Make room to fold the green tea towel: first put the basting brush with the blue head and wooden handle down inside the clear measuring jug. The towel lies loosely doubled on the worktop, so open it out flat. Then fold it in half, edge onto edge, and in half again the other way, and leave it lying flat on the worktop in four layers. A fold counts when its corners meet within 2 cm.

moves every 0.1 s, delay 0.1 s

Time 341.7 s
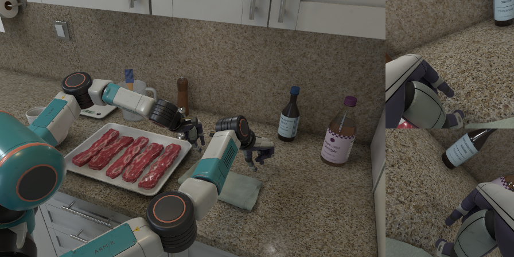C532 R553663448522597494568490573009t515528622i515567623m506537587r491531578l482532570e490632361 L507662473536593492466505406009t515472622i515433623m506464587r491469578l482468570e406618488

R495490480501502502500 L496490480502503501500e503492496
R496492486501501502500 L497492486501503501500
R497495493 L497495493
hold
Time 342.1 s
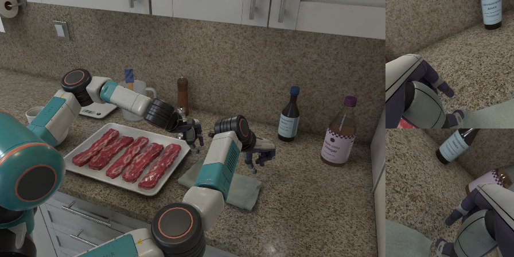C532 R551659440520598495570490571009t515528622i515567623m506537587r491531578l482532570e495630350 L505658465534594493462507408009t515472622i515433623m506464587r491469578l482468570e407614486

R500500500
hold
R499499499
L500500499
hold
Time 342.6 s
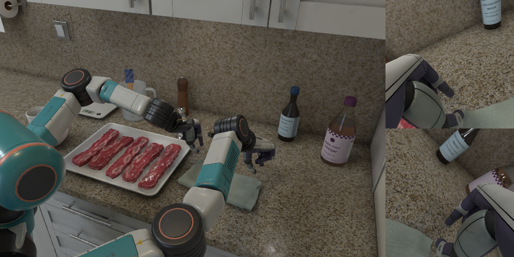C532 R551659440519598495570490571009t515528622i515567623m506537587r491531578l482532570e495630350 L505658465534594493462507408009t515472622i515433623m506464587r491469578l482468570e407614486

L500500499
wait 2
R505504499503500500500
R510509498506500500500
R513513497507499500500
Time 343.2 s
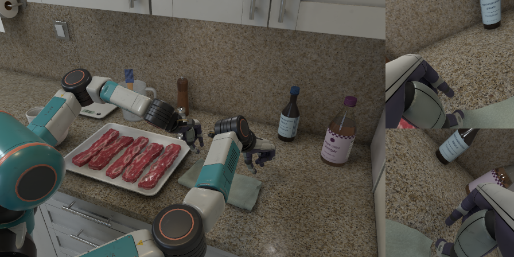C532 R552660440519598497570489571009t515528622i515567623m506537587r491531578l482532570e495631349 L505658465534594493462507408009t515472622i515433623m506464587r491469578l482468570e407614486

R513513497507499500500
R512511497506499500500
R509509498506499499500
R505505499
